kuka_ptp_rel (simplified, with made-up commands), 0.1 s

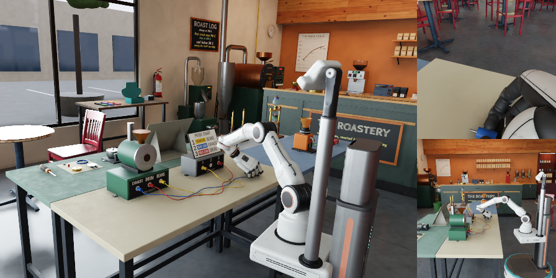R joints 30 44 73 -74 105 142, 501 -483 -2, 2 -55 -84, -100 4 -5, 0, tips 24 51 154, 26 82 155, 9 62 92, -14 58 82, -31 58 74. Torso joints 347. Base. Camera -329 1309 691, 53 -81 -24, -83 -56 4

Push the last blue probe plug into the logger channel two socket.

PTP_REL {A1 -0.13, A2 -0.87, A3 0.58, A4 -0.01, A5 -0.52, A6 0.24}
SET_middle({middle_x 0.0, middle_y 1.3, middle_z -0.8})
SET_ring({ring_x -0.2, ring_y 1.5, ring_z -0.6})
SET_little({little_x -0.3, little_y 0.6, little_z -1.0})
